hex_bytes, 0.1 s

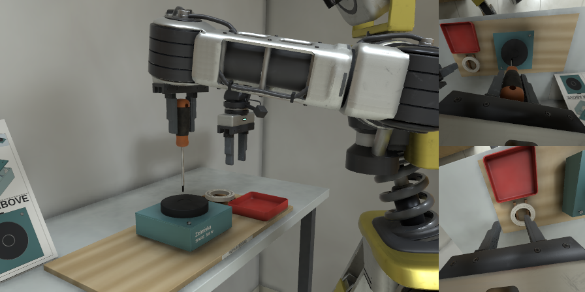R 45 234 1019, 0 100 0, -57 0 -82, 51. L -80 122 826, 0 100 0, -78 0 -63, 33. Base. Camera 368, 0 19 98, 100 0 0

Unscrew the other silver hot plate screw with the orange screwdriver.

8008008008008008008A584B80A8068007FFA7ACA8800800800
